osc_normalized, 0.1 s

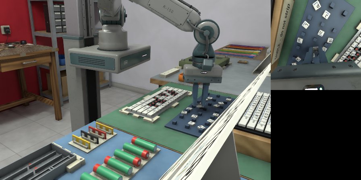R 568 -267 41, 1 0 -100, -91 -42 -1, 16. Base. Camera 712 -971 324, -45 83 -33, 88 48 1

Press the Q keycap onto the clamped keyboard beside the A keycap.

[-0.094, 0.092, 0.015, -0.002, -0.001, -0.100, 0.75, 0.000, 0.000, 0.000]
